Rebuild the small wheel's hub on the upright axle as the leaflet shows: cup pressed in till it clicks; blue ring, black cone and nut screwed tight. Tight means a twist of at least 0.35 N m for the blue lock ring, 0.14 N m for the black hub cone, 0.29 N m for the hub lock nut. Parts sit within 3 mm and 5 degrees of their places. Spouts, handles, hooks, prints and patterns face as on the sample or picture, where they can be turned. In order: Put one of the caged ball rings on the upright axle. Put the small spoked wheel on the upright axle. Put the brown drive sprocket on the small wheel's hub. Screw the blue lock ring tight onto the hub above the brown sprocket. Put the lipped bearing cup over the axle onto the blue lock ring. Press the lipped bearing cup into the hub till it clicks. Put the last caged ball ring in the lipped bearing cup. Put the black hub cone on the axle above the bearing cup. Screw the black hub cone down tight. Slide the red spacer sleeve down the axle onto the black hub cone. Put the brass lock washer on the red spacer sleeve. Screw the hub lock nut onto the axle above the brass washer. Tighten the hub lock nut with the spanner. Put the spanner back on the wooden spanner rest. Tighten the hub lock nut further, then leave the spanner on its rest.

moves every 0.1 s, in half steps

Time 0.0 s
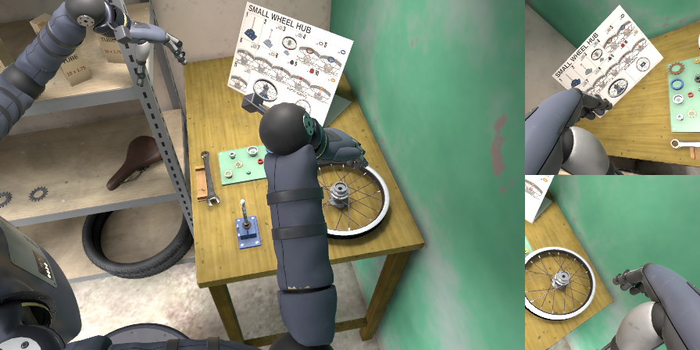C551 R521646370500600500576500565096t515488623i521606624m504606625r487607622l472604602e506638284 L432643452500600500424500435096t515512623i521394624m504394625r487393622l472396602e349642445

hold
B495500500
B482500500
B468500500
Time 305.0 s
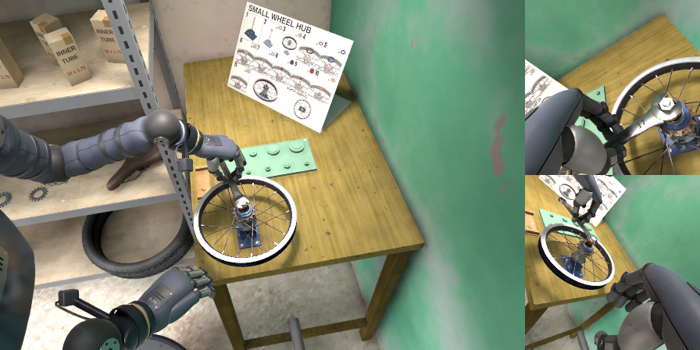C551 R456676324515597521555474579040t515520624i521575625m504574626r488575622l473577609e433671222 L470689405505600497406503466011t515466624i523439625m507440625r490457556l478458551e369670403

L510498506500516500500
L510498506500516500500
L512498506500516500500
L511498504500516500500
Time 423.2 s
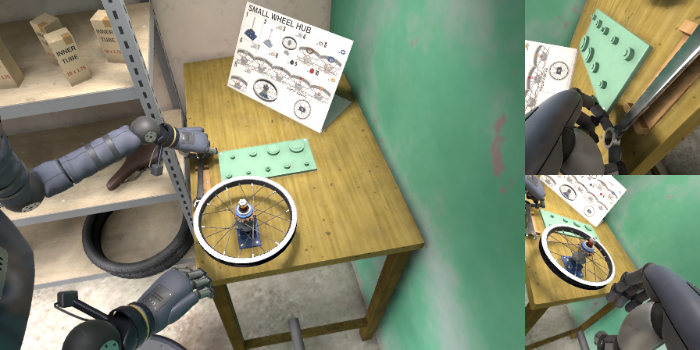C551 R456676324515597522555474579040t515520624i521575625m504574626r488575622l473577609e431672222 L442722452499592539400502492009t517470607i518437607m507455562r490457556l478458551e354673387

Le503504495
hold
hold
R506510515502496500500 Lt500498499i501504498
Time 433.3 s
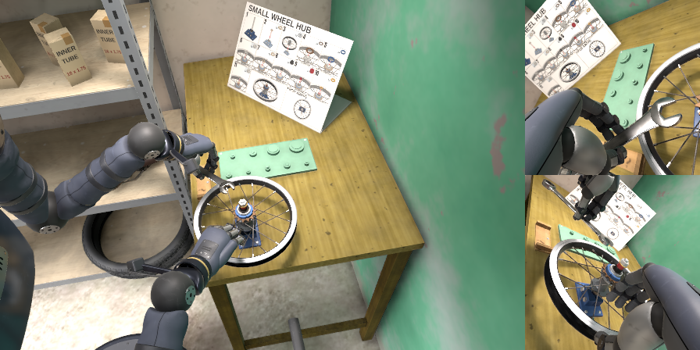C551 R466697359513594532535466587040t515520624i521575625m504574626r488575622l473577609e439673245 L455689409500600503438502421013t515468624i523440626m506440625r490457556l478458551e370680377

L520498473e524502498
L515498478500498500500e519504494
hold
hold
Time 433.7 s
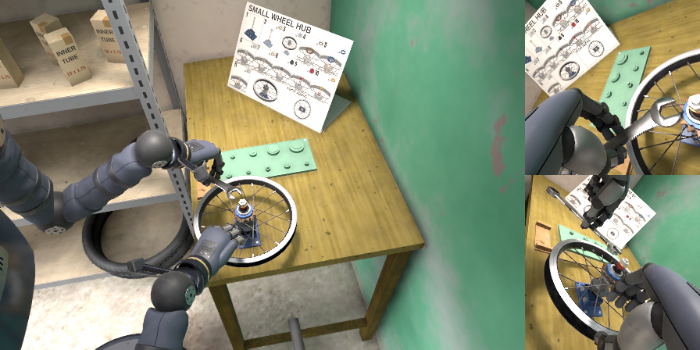C551 R466697359513594532535466587040t515520624i521575625m504574626r488575622l473577609e439673245 L458689405499600503441502419013t515468624i523440626m506440625r490457556l478458551e374681377

L500498500
Lt500490497
L502498500500502500500
L505500497502504501500
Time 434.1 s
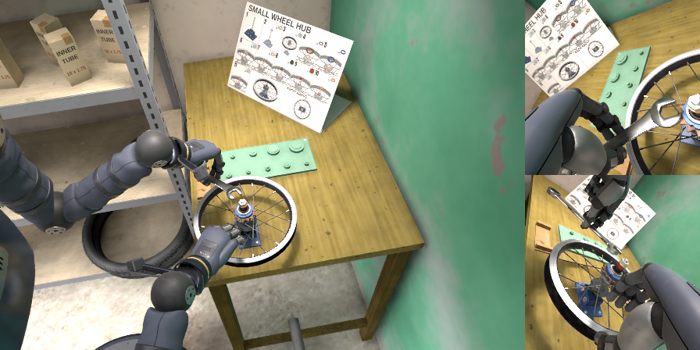C551 R466697359513594532535466587040t515520624i521575625m504574626r488575622l473577609e440673245 L458689405499600503440502420013t515468624i523440626m506440625r490457556l478458551e374681377

L509500494502506501500
L510498491
L508498492500502500500
hold
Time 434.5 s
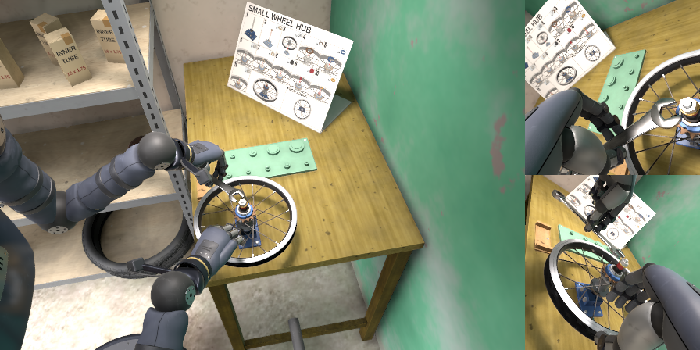C551 R466697359513594532535466587040t515520624i521575625m504574626r488575622l473577609e440673245 L460689404499600504438502422013t515468624i523440626m506440625r490457556l478458551e376681377

hold
hold
L501500498
L503500497
L505500495
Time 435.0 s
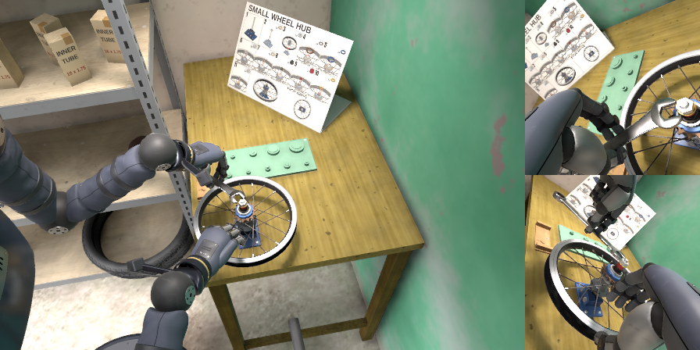C551 R466697359513594532535466587040t515520624i521575625m504574626r488575622l473577609e440673245 L461689403499600504438502422013t515468624i523440626m506440625r490457556l478458551e376681377

L505498495
L503498495
L503498495
hold
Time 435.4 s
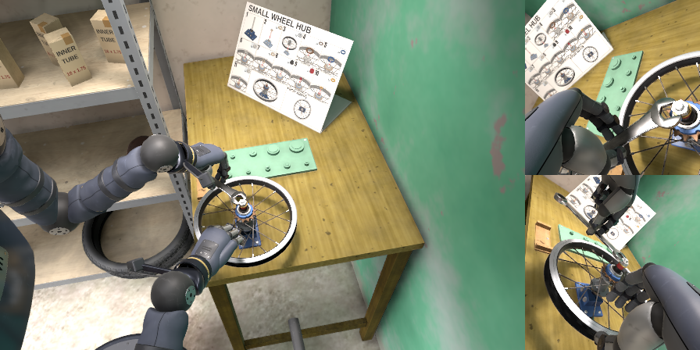C551 R466697359513594532535466587040t515520624i521575625m504574626r488575622l473577609e440673245 L462689402499600504438502422013t515468624i523440626m506440625r490457556l478458551e377681376

hold
L500498498
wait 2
L503498495
L504498493
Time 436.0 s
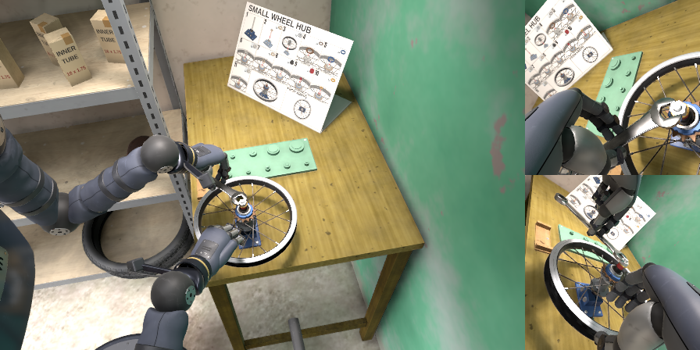C551 R466697359513594532535466587040t515520624i521575625m504574626r488575622l473577609e440673245 L462689402499600504438502422013t515468624i523440626m506440625r490457556l478458551e377681376

L506500490e504498507
L506500490e503496514
L503498495e502498510
hold
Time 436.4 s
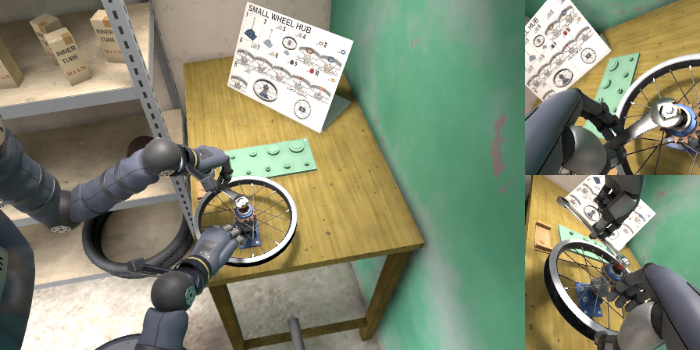C551 R466697359513594532535466587040t515520624i521575625m504574626r488575622l473577609e440673245 L463689400499600504438502422013t515468624i523440626m506440625r490457556l478458551e378680378

hold
L501498498
hold
hold
hold
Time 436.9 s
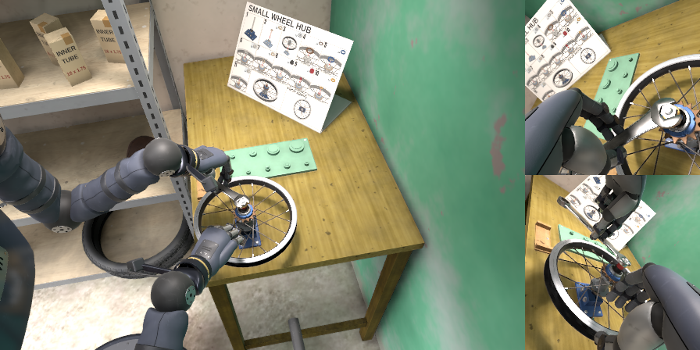C551 R466697359513594532535466587040t515520624i521575625m504574626r488575622l473577609e440673245 L464689400499600504438502422013t515468624i523440626m506440625r490457556l478458551e378681378

R499498496 L500498500500502500500t502483495i499509497m500509496r500500501
R498496492 L502498501500506500500t503474490i498514495m499513494
R498494490500502500500 L503498503500508500500t504473490
R498494490 L503498503500508500500i497514495m499513494r500500499
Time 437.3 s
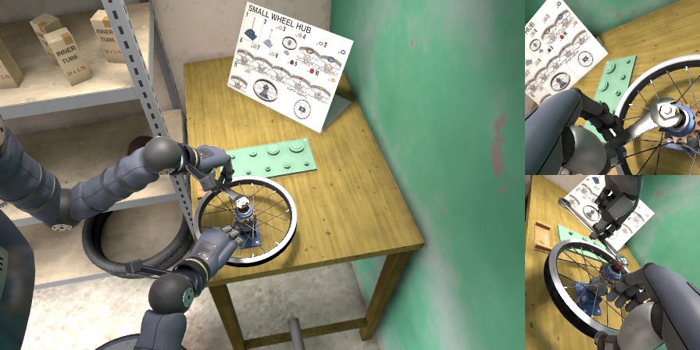C551 R466696358513594532536466587040t515520624i521575625m504574626r488575622l473577609e439673244 L464689400499600504435502424011t515467624i524441625m505441625r490457557l478458551e378680379

R496494491 L503498503500508500500t504473489
R496496491498502500500 L503500505500508500500
R498496490 L505500505502508500500
R498494492500502500500 L506498507502508500500
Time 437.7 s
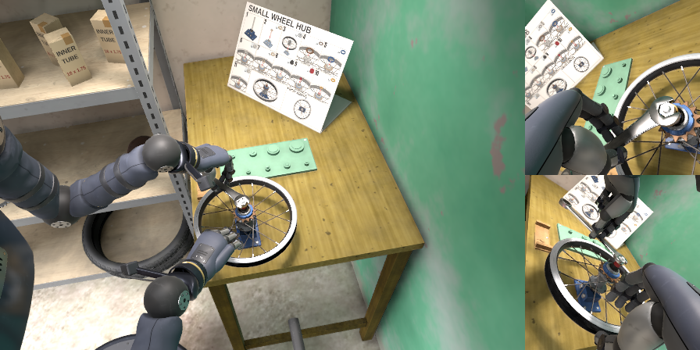C551 R465694356513594531537466587040t515520624i521575625m504574626r488575622l473577609e439673242 L465689401499600504430503429011t515468625i522442625m506443625r490457556l478458551e377680381

R498494492 L506498507500508500500
R498496490498502500500 L506500507500508500500
R498496490 L508498508500508500500t502471489i499512495m500509495
R498494492500502502500 L508498506500506500500
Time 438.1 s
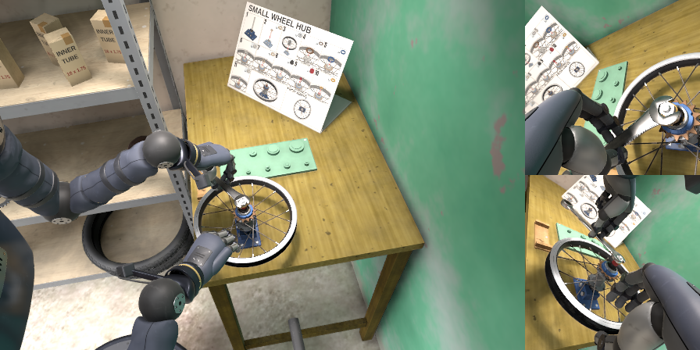C551 R465693353513594530538467586040t515520624i521575625m504574626r488575622l473577609e438673241 L465689401499600504426502433011t516469625i523442625m506443624r490457556l478458551e377679383

R498496492 L508498506502506500500
R498496492498502500500 L505500505501506498500
R498494490 L505500505500506498500
R498494492500502500500 L505498505500506500500
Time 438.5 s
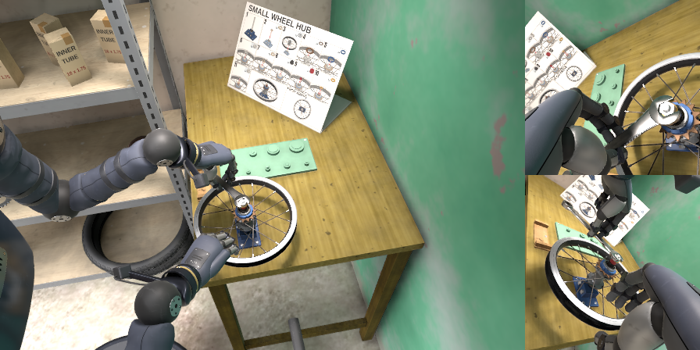C551 R464692351513595530539467586040t515520624i521575625m504574626r488575622l473577609e437673239 L466689402499600504423502436011t516469625i523442625m506443624r490457556l478458551e376679384

R498496492 L507498504500506500500
R498494490500502500500 L507498504500506500500
R498494490498502500500 L508498506501506498500
R498496492 L507498504501504498500
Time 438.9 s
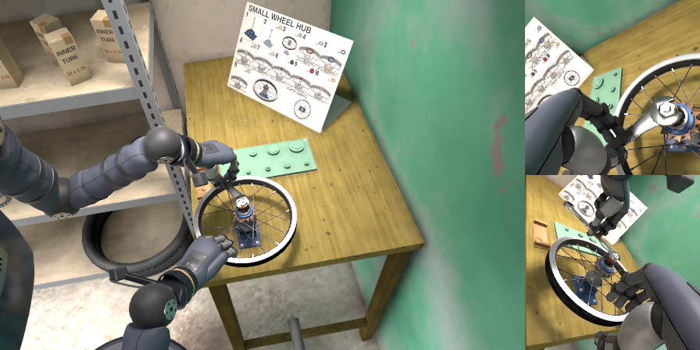C551 R463691349514595529541468586040t515520624i521575625m504574626r488575622l473577609e436674238 L467689403500600504420502440011t516469625i523442625m506443624r490457556l478458551e376678386

R498496492500502500500 L505498505500504500500
R500496490 L507498504500506500500
R498494490498502500500 L507498504502506500500
R498494492e505496495 L507498504501506498500
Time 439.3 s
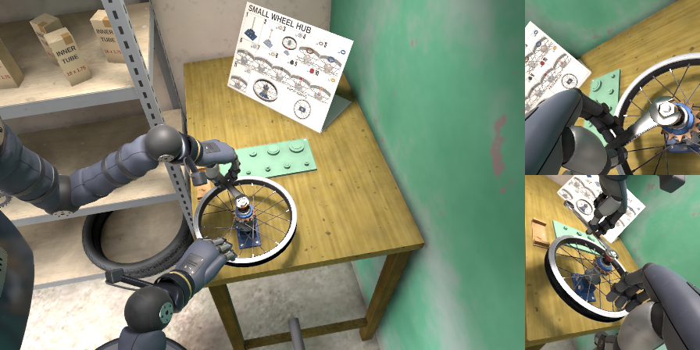C551 R463689347514595528542468585040t515520624i521575625m504574626r488575622l473577609e436674236 L467689403500600504418502443011t515469625i523442625m506443624r490457556l478458551e376678387

R498494492500502502500e504496493 L507500504500506498500
R498496490 L507500504500506500500
R498496490498502500500 Lt501471488m499509496
R498496492 L507498504500504500500
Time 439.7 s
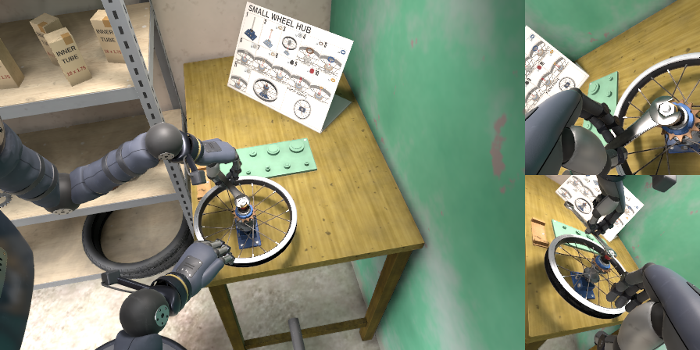C551 R462688345514595528543469585040t515520624i521575625m504574626r488575622l473577609e436673235 L468689403500600504416502446011t515469625i523442625m506443625r490457556l478458551e376677388

R498494492 L507498504500506498500
R498494490500502500500 L507498504501506498500
R498494492 L507498504502506500500
R498496492498502500500 L507498504500506500500
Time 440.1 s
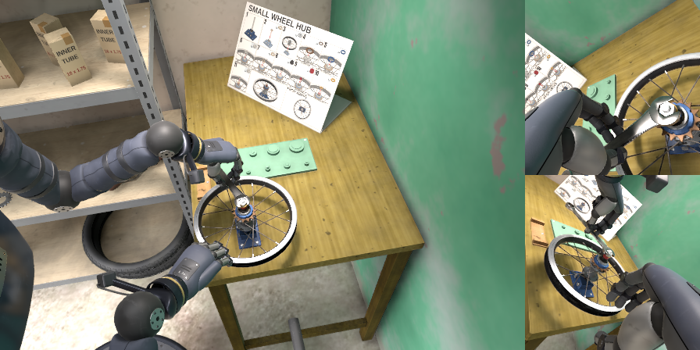C551 R461687343514595527544469584040t515520624i521575625m504574626r488575622l473577609e435673233 L469689404500600504413502450011t515469625i523442625m505443625r490457556l478458551e376677389

R500496492 L507498504500506500500
R498496490500502502500
R498494490500502502500 L507498504501504498500
R498494490498502500500 L507498504501506498500
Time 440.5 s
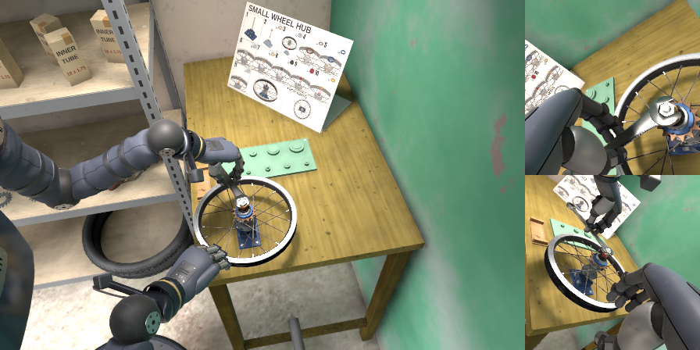C551 R461686341514595527546470584040t515520624i521575625m504574626r488575622l473577609e435673232 L469689404500600505412502453011t515469625i523442625m505443625r490457556l478458551e376676390

R500494492 L507498504500506500500
R500496492500502500500 L507498504500506500500
R500496492 L507498504500506498500
R498496490500502500500 L507498503500506498500
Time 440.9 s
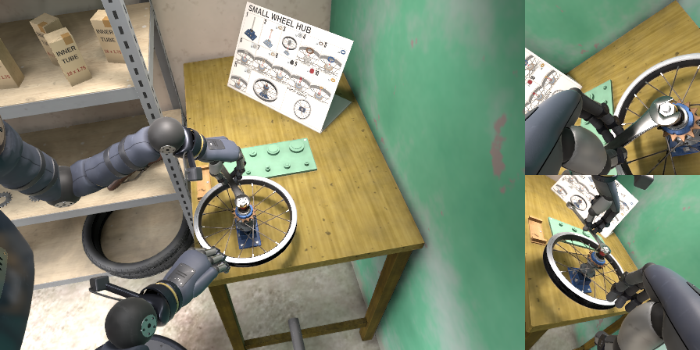C551 R460685339514595526547470583040t515520624i521575625m504574626r488575622l473577609e434673231 L470689404501600504410502457011t515469625i523442625m505443625r490457556l478458551e375676392

R496494491498502500500 L507498503500506500500
R498494492 L507498504502506500500
R500496492500502500500 L509500504
R498496490 L509500502500506500500
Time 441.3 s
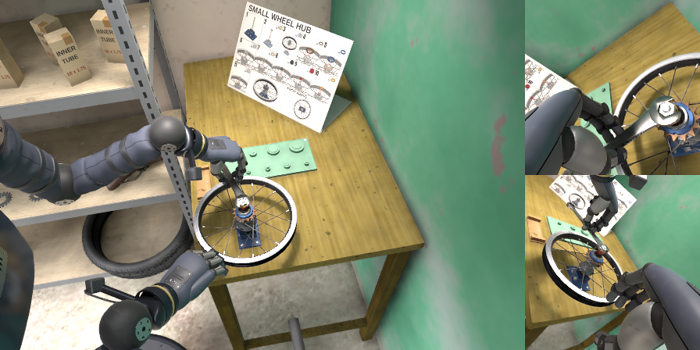C551 R460683337515596526548470583040t515520624i521575625m504574626r488575622l473577609e434673230 L471689405500600504408502460011t515469625i523442625m505443625r490457556l478458551e376675393

R496496491499502502500 L507498503500506500500
R498494492 L507496504500506498500
R500494492500502500500 L509498504500506498500
R500496490500502500500 L509498504502506500500
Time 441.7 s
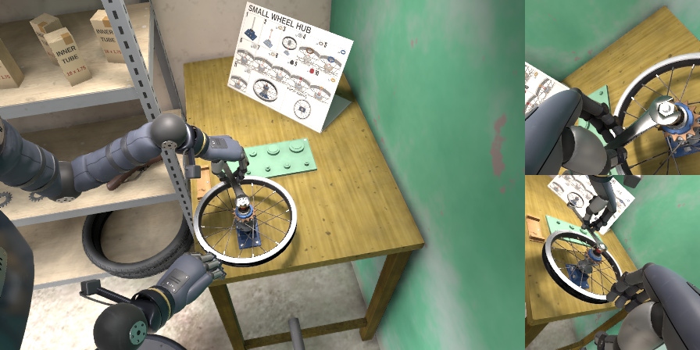C551 R459682335514596525549471582040t515520624i521575625m504574626r488575622l473577609e433673228 L472689405501600504407502464011t515469625i523442625m505443625r490457556l478458551e376675394

R498496490 L509498502502506500500
R498494492498502500500 L509498502500506498500
R498494492 L509498504500508498500
R498494492 L509498504500508500500
